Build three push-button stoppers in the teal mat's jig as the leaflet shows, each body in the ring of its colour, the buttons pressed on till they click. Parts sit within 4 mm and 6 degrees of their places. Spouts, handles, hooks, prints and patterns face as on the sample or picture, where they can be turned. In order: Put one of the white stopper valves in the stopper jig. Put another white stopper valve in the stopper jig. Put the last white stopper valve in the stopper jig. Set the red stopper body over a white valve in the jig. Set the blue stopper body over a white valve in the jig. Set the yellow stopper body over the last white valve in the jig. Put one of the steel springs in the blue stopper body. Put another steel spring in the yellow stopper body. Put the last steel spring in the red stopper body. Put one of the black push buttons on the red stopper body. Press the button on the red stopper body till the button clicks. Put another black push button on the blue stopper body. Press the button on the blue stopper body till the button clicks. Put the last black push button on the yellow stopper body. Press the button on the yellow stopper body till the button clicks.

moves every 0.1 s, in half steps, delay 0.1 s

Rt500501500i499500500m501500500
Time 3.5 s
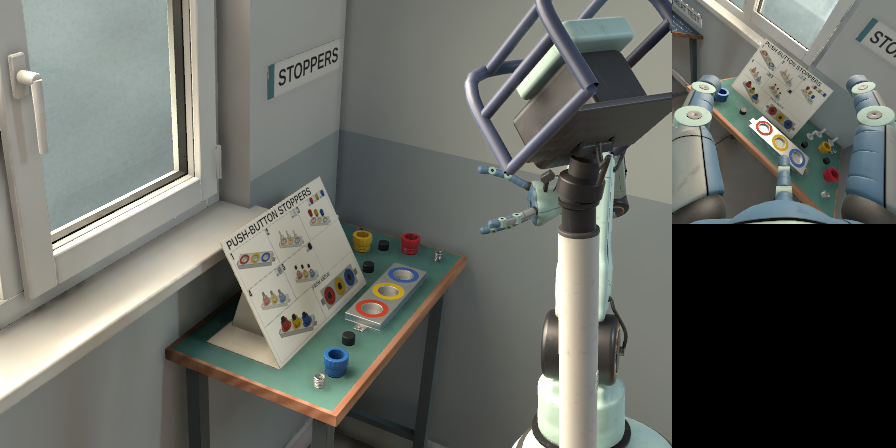C526 R590667626401516501502504600142t500418647i571541647m429541647e617599570

R494504501498498497500t500512500i490494500m510494500
R486508504493496492500
R471518510485494483500t500510499i491495499m509495499
R455528515477490472500t500507499i491495499m509495499
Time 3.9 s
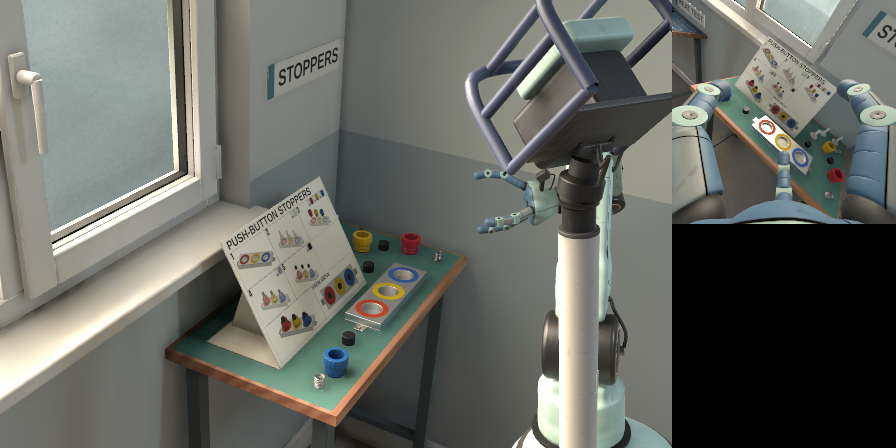C526 R587669627403523497499509600124t500430647i560535647m440535647e615600570

R441536518472490463500t500506500i490495500m510495500
R431540520472492456500t500505500i490494500m510494500
R425538523474496452500t500506500i489494500m511494500
R425534523477502453500t500507500i490494500m510494500
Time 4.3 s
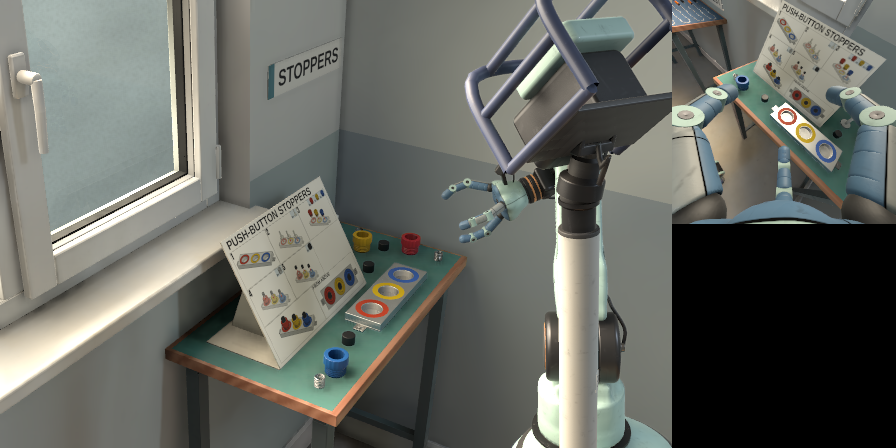C526 R574677631412546484498529596104t500437647i550529647m450529647e609600571

R424532521483508455500t500508500i490494500m510494500
R423530520488512456500t500508500i490494500m510494500
R423526515492514458500t500509500i490494500m510494500
R421522512495518464500t500509500i490494500m510494500
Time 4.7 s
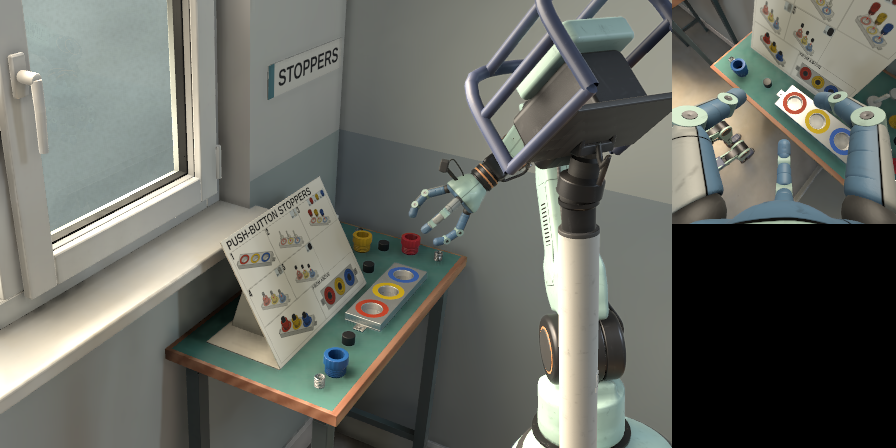C526 R556686636434572481518540590076t500448646i537521647m463521647e598601570

R419522508497520467500t500511500i490494500m510494500
R420520503501522469500t500512500i490494500m510494500
R419518497503524473500t500512500i489494500m511494500
R417518489503526477500t500512500i495497500m505497500
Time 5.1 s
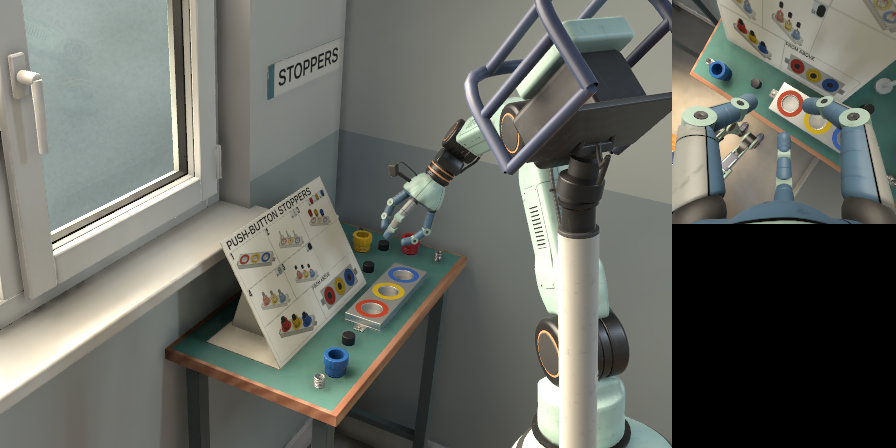C526 R541690637448585489538535586052t500460647i526515647m473515647e592601567

R415518482504526484500t500512500i495497500m505497500
R417518477506526487500t500512500
R416516471508526490500t500505498i490494496m510494496
R416512464509526495500t500504500i499499500m501499500
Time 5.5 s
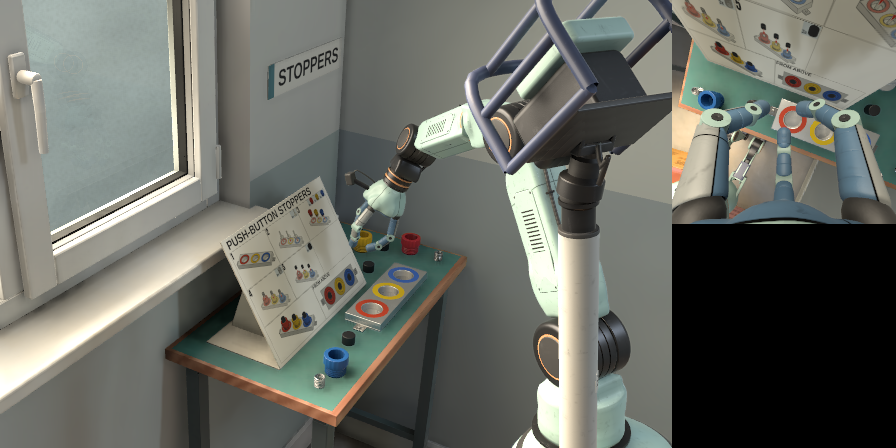C526 R522694634459591500558526577033t500475647i520512647m480512647e585601563

R418510460508524498500t500507498i491495496m509495496
R427508459507520500500t500515495i484491492m516491492
R446504467505514504500t500500501i503502502m497502502
R466500478503508505500i509505504m491505504
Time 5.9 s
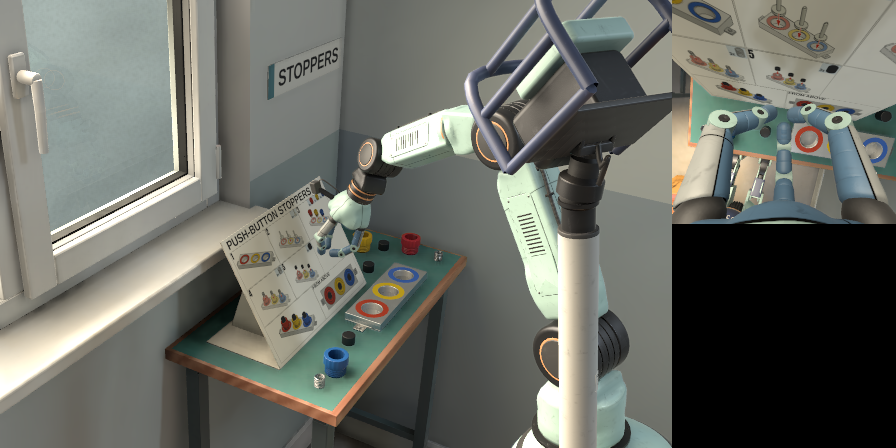C526 R505696626461591512570521568006t500485643i508505641m492505641e579601558

R482500490501504502500
hold
R499502498t500499500
hold
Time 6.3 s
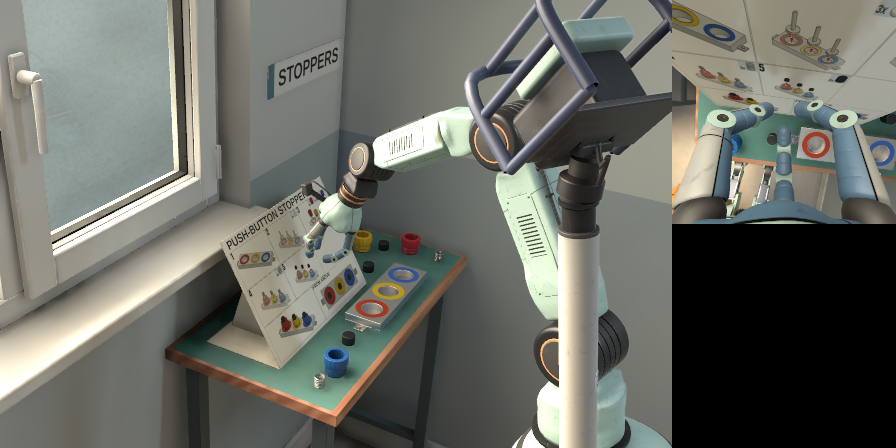C526 R501696624460591514572521566029t500478647i519511647m481511647e578601556

hold
B500499500
B500496500
B500492500
B501487500
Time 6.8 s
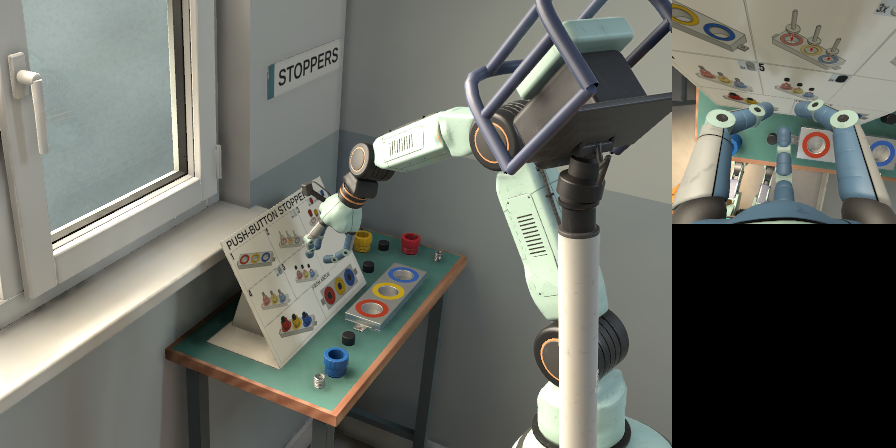C526 R502696624460591514572521566030t500478647i520511647m480511647e578601557

B501483500
B501480500
B501477500
B501474500
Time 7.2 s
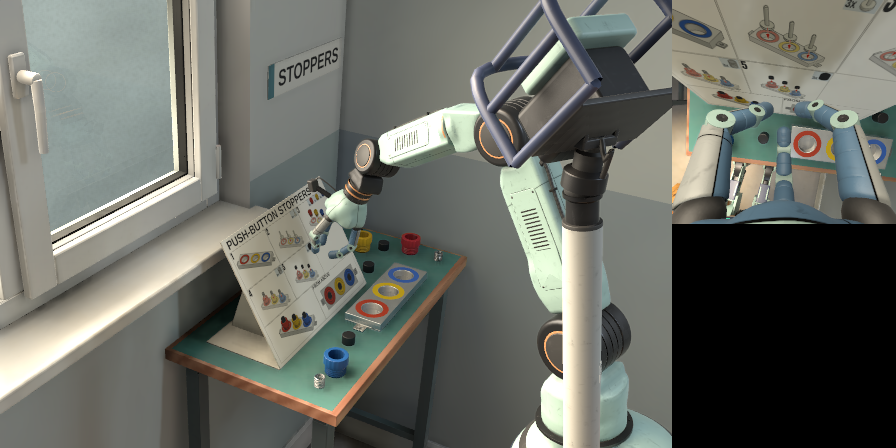C526 R505696630460591514572521566030t500478647i520511647m480511647e582601563

B501470500
B501468500
B501466501
B502465501
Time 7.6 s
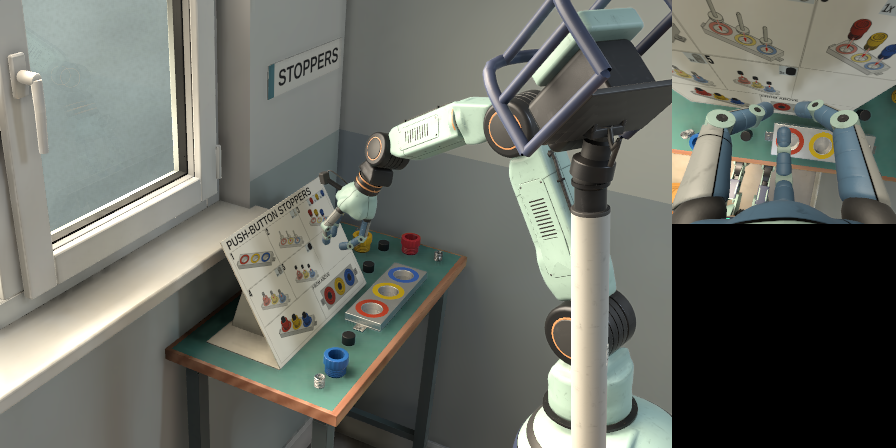C526 R511696642460591514572521566030t500478647i520511647m480511647e588601574

B502464500
B501463500
B501462500
B502463500
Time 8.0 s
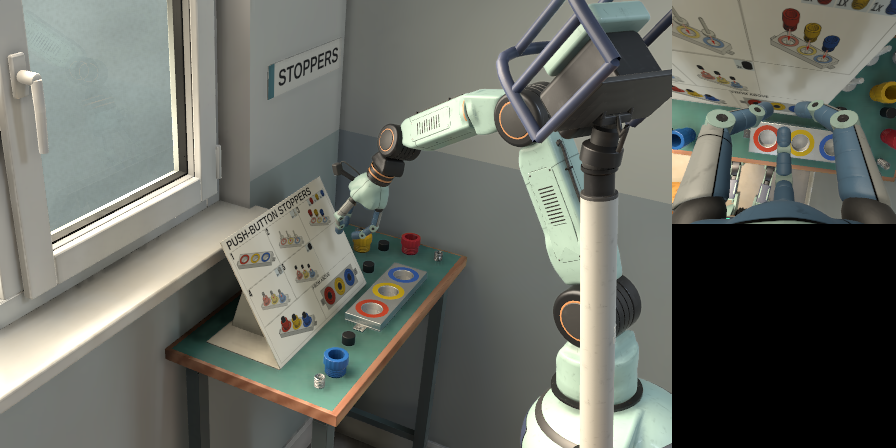C526 R518697656460591514572521566030t500478647i520511647m480511647e595601589

B502463500
R498500501 B502464500
B501466500
B501469500
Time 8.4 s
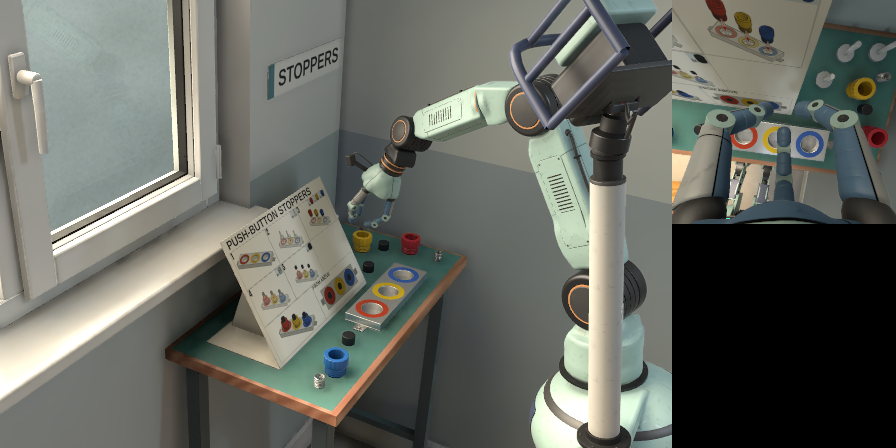C526 R526696670460591514572521566030t500478647i520511647m480511647e602601603

B501471500
B501473500
B501476501
B501479501
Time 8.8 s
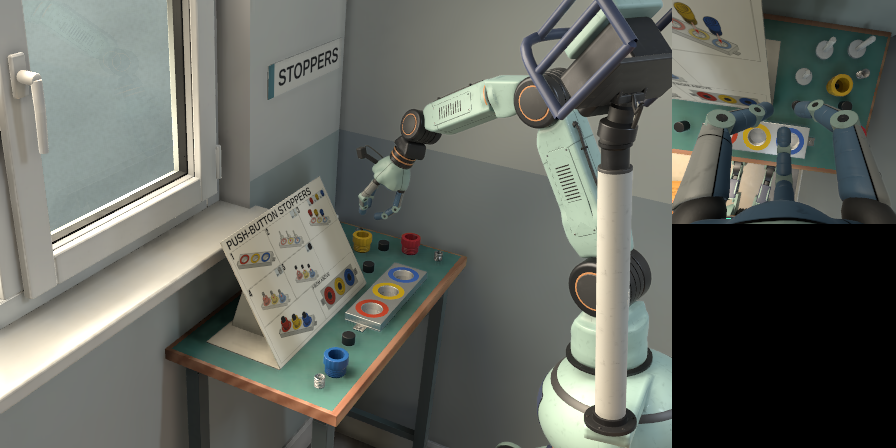C526 R532696682460591514572521566030t500478647i520511647m480511647e609601615

B501483500
B501487500
B500491500
B500495500
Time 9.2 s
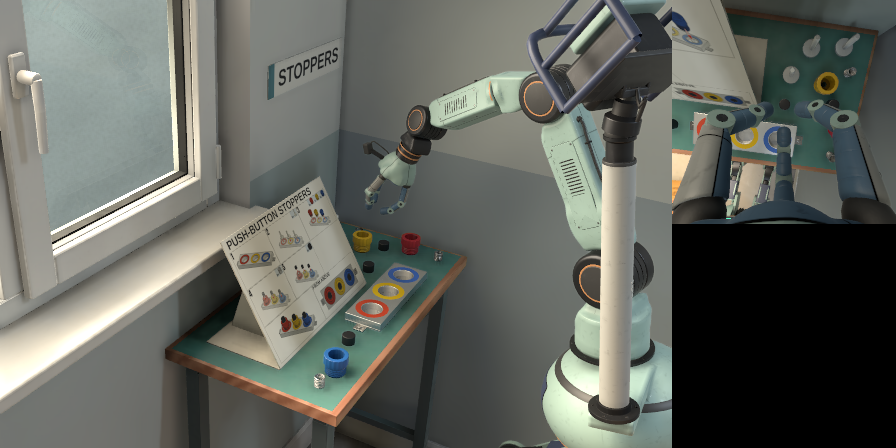C526 R535696689460591514572521566030t500478647i520511647m480511647e612601622

hold
hold
hold
R500508500e500508500
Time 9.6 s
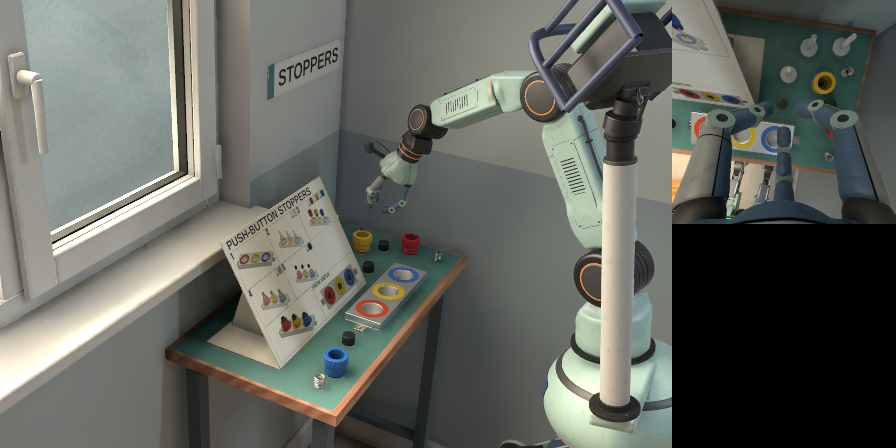C526 R536696690460591514572521566030t500478647i520511647m480511647e613601623

R500524500e498522501
R500540500e498536501
R500550500e497544502
R500552500e495544503
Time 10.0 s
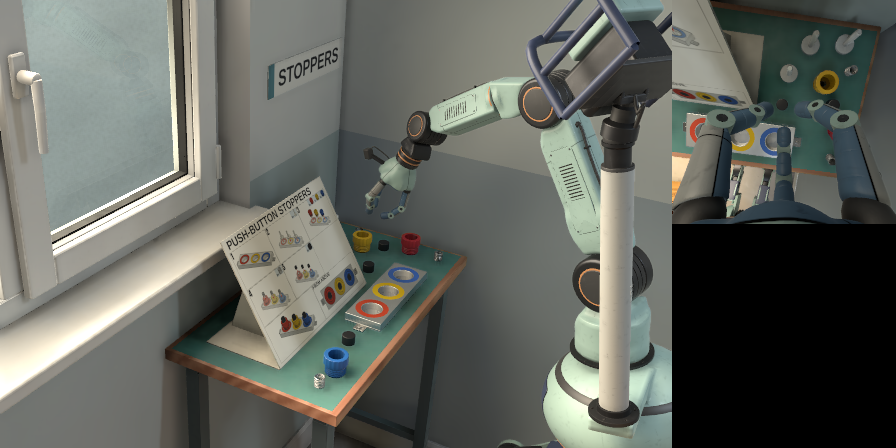C526 R536702690460591514572521566030t500478647i520511647m480511647e612606623

R500546500e497540502
R500538500e497538499
R500536500e499538498
R500530500e500538496
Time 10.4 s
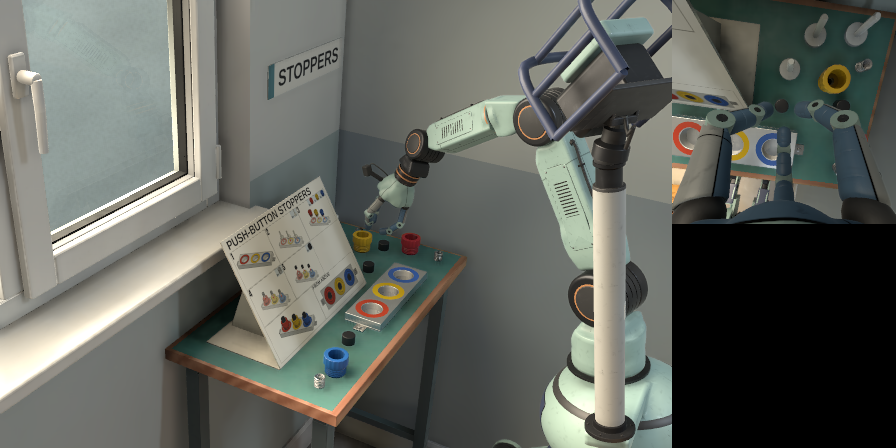C526 R536712690460591514572521566030t500478647i520511647m480511647e611615623

R500516500e503530494
hold
hold
hold
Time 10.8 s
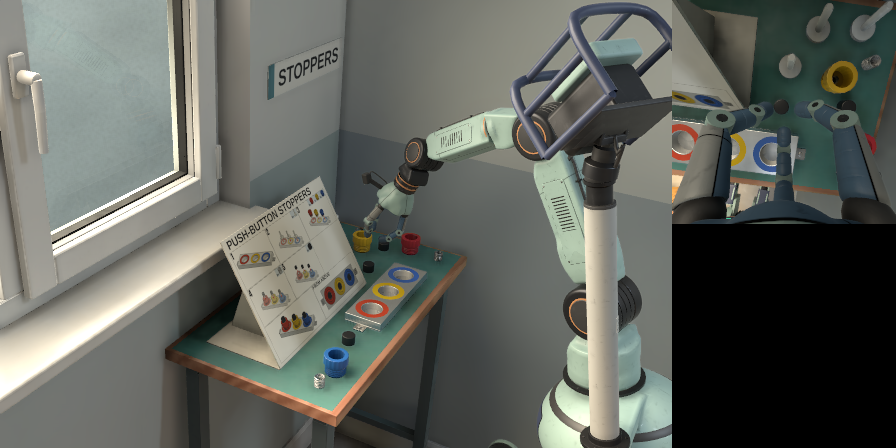C526 R536716690460591514572521566030t500478647i520511647m480511647e612621622

hold
hold
R486504508
R471508517
